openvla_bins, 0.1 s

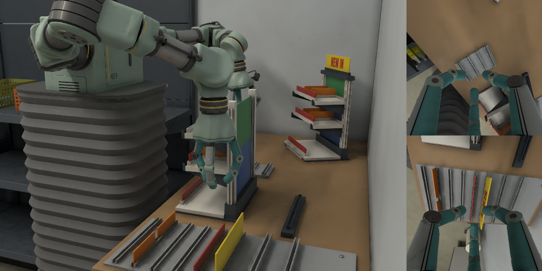R 27 95 921, 3 97 25, 72 15 -68, 36, tips 0 -26 146, 22 13 146, -22 13 146. L 147 -79 1480, 17 97 18, 93 -10 -36, 36, tips 0 26 147, 23 -13 146, -23 -13 146. Base. Camera 1260, 0 -97 -25

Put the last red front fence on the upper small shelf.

127 142 127 128 114 126 64 128 128 128 128 128 128 128 128 128 128 128 128 128 128 128 66 128 128 128 128 128 128 128 128 128 128 128 128
